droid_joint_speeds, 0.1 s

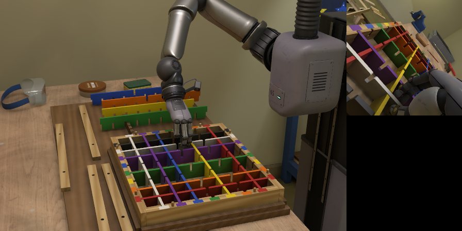R joints 130 30 41 115 -18 -24 -66, 408 31 69, 1 7 -100, 1 100 7, 12, tips 13 27 105, 20 51 105, 5 51 105, -8 33 55. Torso joints 759. Base. Camera 753 1100 636, -26 -88 -40, -96 28 0

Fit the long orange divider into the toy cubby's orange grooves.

[0.32, 0.54, -0.19, 0.04, -0.09, -0.51, -0.15, 0.86, 0.000, 0.000, 0.000, 0.000, 0.000, 0.000, 0.000, 0.000, 0.000, 0.000, 0.000, 0.000, 0.000, 0.000, 0.000, 0.00]
